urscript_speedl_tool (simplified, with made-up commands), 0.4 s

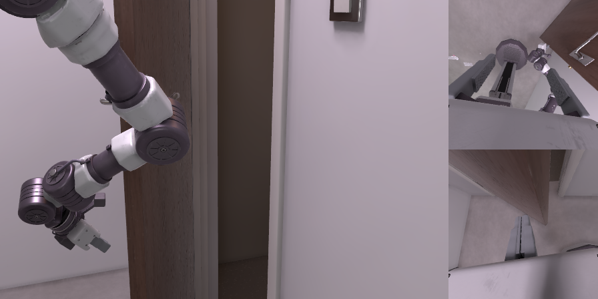R -268 534 1048, 45 72 52, 65 14 -75, 0. L -509 -48 997, 0 100 0, 94 0 35, 104. Camera 1223, 0 27 96, 100 0 0

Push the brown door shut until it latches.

right: speedl(in_tool([0.011, -0.058, 0.082, -0.37, 0.53, 0.21]), a=5)
right: rq_move(254)
left: speedl(in_tool([0.000, 0.000, 0.000, 0.00, 0.00, 0.00]), a=5)
left: rq_move(0)
